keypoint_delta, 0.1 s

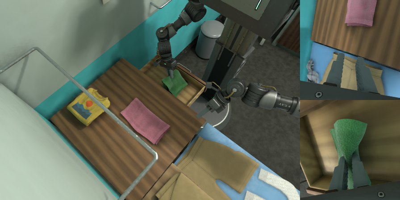R 114 1122 758, 23 89 -39, -66 44 61, 10. L 223 903 384, -61 74 -29, 52 64 56, 22. Base. Camera 1882, -2 89 46, 100 2 0

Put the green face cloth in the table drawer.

R484512514498502503504498497 B500500500
